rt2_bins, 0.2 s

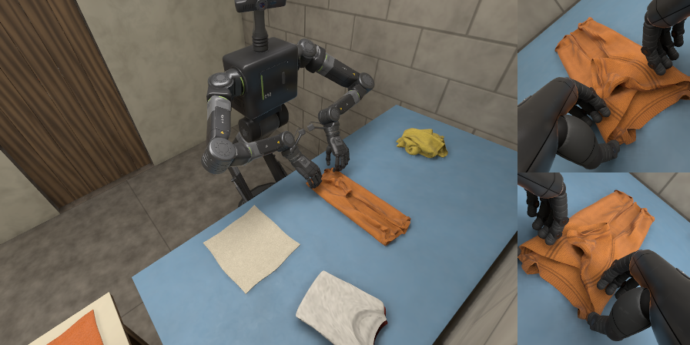R 364 -61 840, -1 16 -99, 98 20 2, 33, tips 15 23 125, 21 71 125, 4 71 126, -12 71 122, -27 74 109. L 368 64 841, 0 -15 -99, -98 21 -3, 33, tips 15 -23 124, 21 -71 125, 4 -71 125, -12 -72 122, -28 -74 109. Base. Camera 945 -699 1712, -61 39 -69, 61 79 -9

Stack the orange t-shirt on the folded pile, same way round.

0 127 128 120 126 125 128 167 128 128 128 128 128 128 128 128 128 128 128 128 128 128 128 128 127 119 130 126 128 166 128 128 128 128 128 128 128 128 128 128 128 128 128 128 128 128 128 128
